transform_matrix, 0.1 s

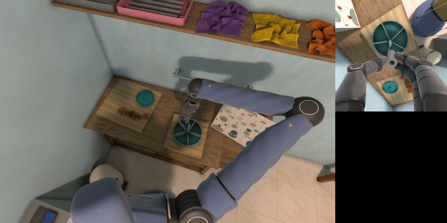R 613 -344 339, 1 3 -100, -57 82 2, 16, tips 0 -21 176, 15 17 178, -15 18 178. Base. Camera 108 -148 1371, 48 -5 -88, -11 -99 0
matrix: -0.823 -0.568 0.009 0.613 -0.568 0.823 0.031 -0.344 -0.025 0.020 -0.999 0.339; gripper: 0.016; thumb: 0.000 -0.021 0.176; index: 0.015 0.017 0.178; middle: -0.015 0.018 0.178
base: 0.000 0.000 0.000

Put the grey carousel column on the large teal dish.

matrix: -0.815 -0.580 0.001 0.612 -0.580 0.815 0.023 -0.350 -0.014 0.018 -1.000 0.333; gripper: 0.002; thumb: 0.000 -0.011 0.173; index: 0.015 0.008 0.175; middle: -0.015 0.011 0.175
